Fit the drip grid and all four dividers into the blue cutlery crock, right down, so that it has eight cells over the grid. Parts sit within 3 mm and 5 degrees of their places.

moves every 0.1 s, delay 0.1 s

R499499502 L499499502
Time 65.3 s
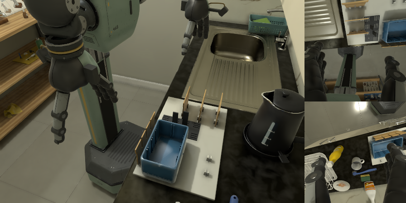C541 R462582337500600500550501587126t500425645i523574647m500574647r477574647e408507391 L535587432499600500451499413126t500576645i523426647m500426647r477426647e523506511

B500503505
B498510516
R501498503 B496520531
B494529546
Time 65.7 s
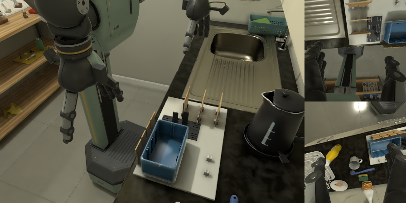C541 R468583339500600500547500588126t500425645i523574647m500574647r477574647e411507392 L538587437500600500453500412126t500576645i523426647m500426647r477426647e524505514

B492536558
B491541566
L499499503 B490543569
B490543570
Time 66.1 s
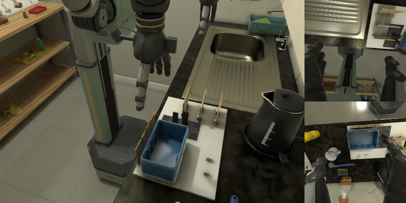C541 R503581365499600499530501595126t500425645i523574647m500574647r477574647e434506404 L554587474499600499470499405126t500576645i523426647m500426647r477426647e525505544

B491540564
B492535557
B494527545
B496519532
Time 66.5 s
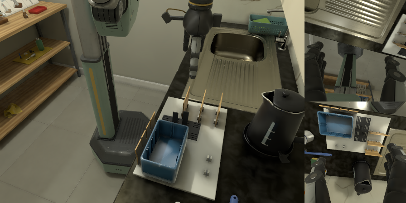C541 R531581396500600499512501599126t500425645i523574647m500574647r477574647e459507422 L561587512500600499488499401126t500576645i523426647m500426647r477426647e521505576

B498510516
hold
hold
hold
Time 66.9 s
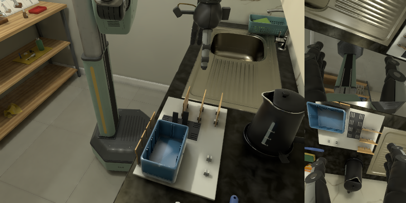C541 R537582403500600499508501600126t500425645i523574647m500574647r477574647e466507429 L562587521500600499493499400126t500576645i523426647m500426647r477426647e518506586

hold
hold
hold
hold
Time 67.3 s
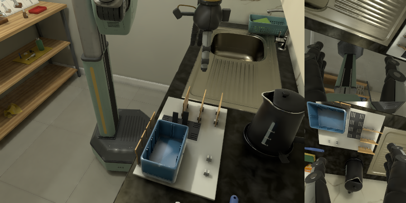C541 R537582403500600499508501600126t500425645i523574647m500574647r477574647e465506429 L562587521500600499493499400126t500576645i523426647m500426647r477426647e518505586

hold
R498505500500495500500
R496511502500490500500t500504500i500496500m500496500r500496500
R494519503500483500500t500507500i500493500m500493500r500493500
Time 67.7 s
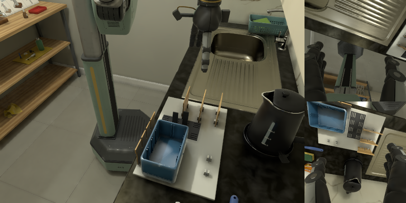C541 R537583403500600500503500600126t500425645i523574647m500574647r477574647e465507428 L562587520500600500493500400126t500576645i523426647m500426647r477426647e518506586

R493527503500476499500t500510500i500490500m500490500r500490500
R492534503500470499500t500510500i500490500m500490500r500490500
R491537502500467500500t500509500i500489500m500489500r500489500
R490539502500466500500t500507500i500489500m500489500r500489500
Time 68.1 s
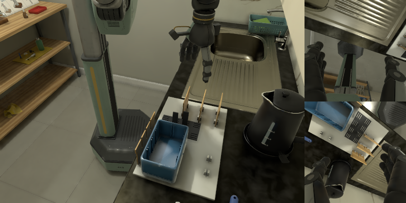C541 R534596404500600500465500594108t500436646i523562647m500562647r477562647e461511424 L562587520500600499493499400126t500576645i523426647m500426647r477426647e518506586

R490540503500465499500t500506499i500489499m500489499r500489499
R491539503500465499500t500506499i500489499m500489499r500489499
R491539502500465499500t500507500i500496500m500496500r500496500
R491539502500466500500t500508499i500496500m500496500r500496500 L499499502
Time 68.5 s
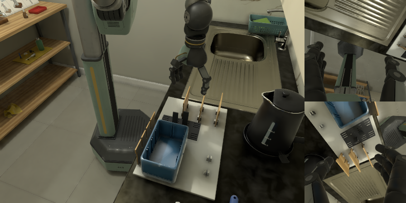C541 R530617404500600500418500557087t500444645i523548646m500548646r477548646e460517418 L562587520500600500493499400126t500576645i523426647m500426647r477426647e518506586

R491538503500467500500t500507500i500499500m500499500r500499500
R491536503500470499500t500503500i500494500m500494500r500494500
R492533502500475499500t500499500i500499500m500499500r500499500
R495527502500484499500t500502500
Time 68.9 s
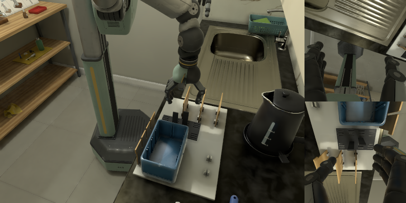C541 R527633405500600501401500516079t500448645i523545646m500545646r477545646e462522414 L562587520500600499493499400126t500576645i523426647m500426647r477426647e518506586

R498519502t500503500i500499500m500499500r500499500
R498509501t500513500i500495500m500495500r500495500
R499502501499500500500t500503500i500501500m500501500r500501500
Ri500502500m500502500r500502500
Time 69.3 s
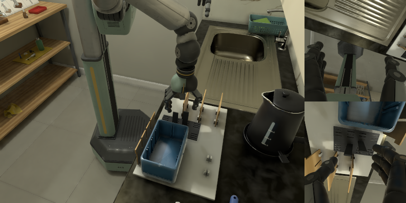C541 R527639405500600500401500510070t500455645i523543646m500543646r477543646e463524412 L562587520500600500493499400126t500576645i523426647m500426647r477426647e518505586

hold
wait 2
R498498501
hold
hold
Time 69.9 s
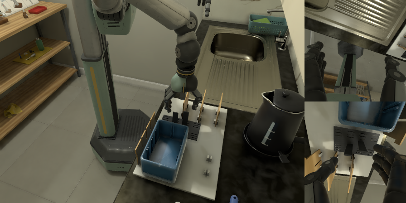C541 R527639405500600500401500510075t500453645i523546646m500546646r477546646e463524413 L562587520500600500493499400126t500576645i523426647m500426647r477426647e518505586

R499498502
hold
hold
R499506501t500503500i500496500m500496500r500496500
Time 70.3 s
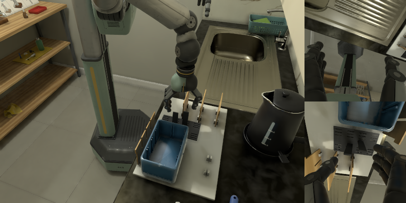C541 R527638405500600500401500510076t500453645i523546646m500546646r477546646e463524413 L562587520500600500493499400126t500576645i523426647m500426647r477426647e518505586

R499513501t500507500i500493500m500493500r500493500
R500516501t500510500i500490500m500490500r500490500
R500516501t500511500i500489500m500489500r500489500
R499515501499500501500t500503500i500499500m500499500r500499500
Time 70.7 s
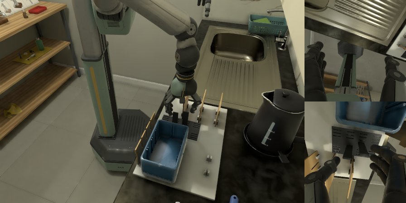C541 R527644405500600500401500510062t500459645i523538646m500538646r477538646e465527411 L562587520500600500493499400126t500576645i523426647m500426647r477426647e518505586

R499513501t500503499i500499500m500498500r500499500
R499508502t500505499i500499500m500496500r500499500
R498502501500500499500t500506499
R498499501t500508499i500495499m500492499r500495499
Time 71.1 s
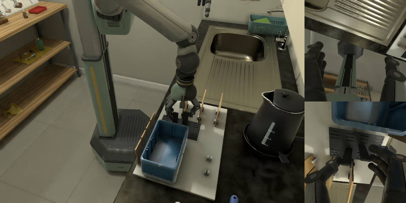C541 R527649405499600499401499510059t500462645i523536646m500538647r477536646e468530410 L562587520500600500493499400126t500576645i523426647m500426647r477426647e518505586

Rt500509499m500491499
Rt500510499i500495500r500495500
Rt500511498i500496500m500490499r500496500
R499498501m500489499
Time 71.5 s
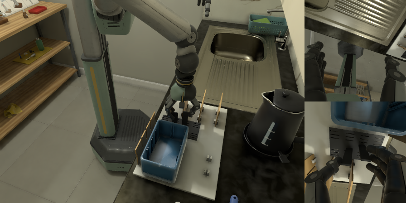C541 R527649405500600500401500510057t500463645i523531646m500538646r477531646e467530409 L562587520500600499493499400126t500576645i523426647m500426647r477426647e518505586

R498491499t500511498i500497500m500488499r500497500
R497483496500501500500m500487499
R497475494e494485508
R496470494500501500500
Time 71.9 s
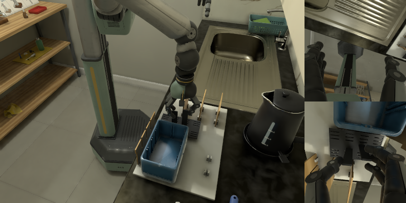C541 R526643403500600500401500511057t500465644i523527646m500539647r477528646e465526411 L562587520500600500493500400126t500576645i523426647m500426647r477426647e518505586

R497467496t500510499i500499500m500485498r500499500
R498467498
R499467499
R499467499
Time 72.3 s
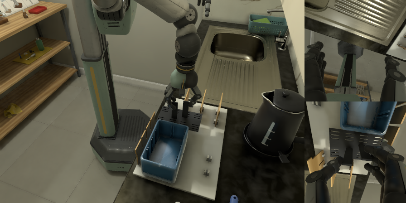C541 R525631401500600500401500512057t500465645i523527646m500539647r477527646e461521415 L562587520500600499493499400126t500576645i523426647m500426647r477426647e518505586

R498467499500502500500
R497468496500506500500
R494478488500517501500
R490491480500528501500
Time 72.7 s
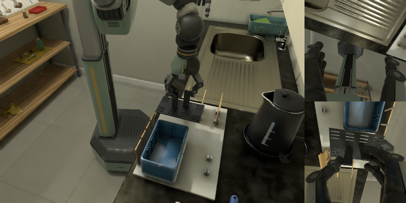C541 R525617400500600500402500519057t500465645i523527646m500539647r477527646e457515420 L562587520500600499493499400126t500576645i523426647m500426647r477426647e518505586

R489497475500534500500
R488498473500536500500
R487499474500536501500
R487498475500536501500
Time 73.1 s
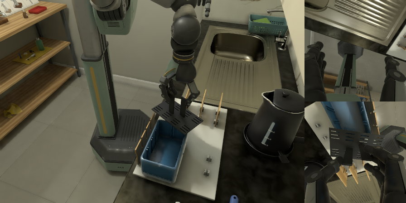C541 R520616388499600501424499565057t500465645i523527646m500539647r477527646e454517417 L562587520500600500493500400126t500576645i523426647m500426647r477426647e518505586

R487498476500536500500
R487498475500536500500
R486499474500536501500
R487501475499535501500
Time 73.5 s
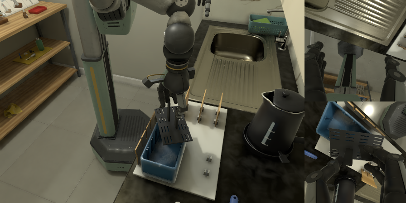C541 R515616377500600502470498595057t500465645i523527646m500539647r477527646e452522414 L562587520500600499493499400126t500576645i523426647m500426647r477426647e518505587

R489508479499531500500
R491514484499523500500
R494517491499513500500
R497517499
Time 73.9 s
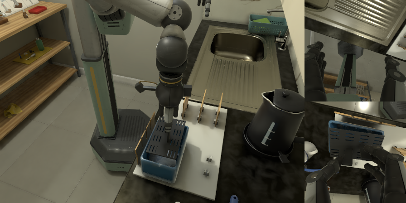C541 R511621368500600501511499599057t500465645i523527646m500539647r477527646e451528410 L562587520500600499493499400126t500576645i523426647m500426647r477426647e518505586

R499509502
hold
hold
hold
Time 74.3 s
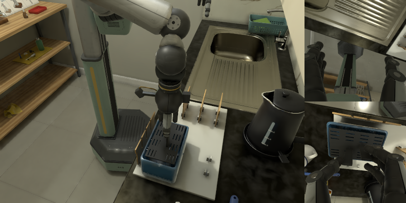C541 R510625368500600501512499599057t500465645i523527646m500539647r477527646e451531408 L562587520500600499493499400126t500576645i523426647m500426647r477426647e518505587

hold
R498500501500501499500
R497501502501501499500
R498502502
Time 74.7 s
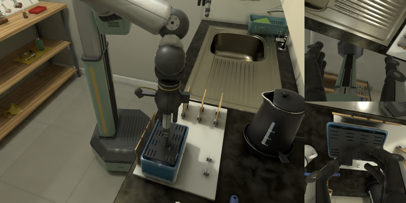C541 R510625368501600501513499599057t500465645i523527646m500539647r477527646e450531408 L562587520500600500493499400126t500576645i523426647m500426647r477426647e518505586

R499503502
R499504502
R499504502
R499504501
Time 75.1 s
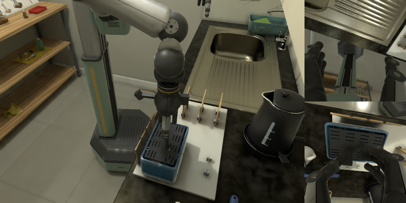C541 R510627368501600502513498599057t500465645i523527646m500539647r477527646e450532408 L562587520500600500493499400126t500576645i523426647m500426647r477426647e518505586

R499504501
R498503501
hold
hold
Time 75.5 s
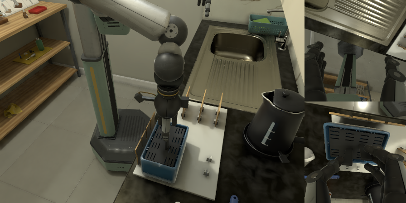C541 R510629368501600502513498599057t500465645i523527646m500539647r477527646e450533407 L562587520500600500493499400126t500576645i523426647m500426647r477426647e518505586

R499505502
R499513502
R499520501
R500524501
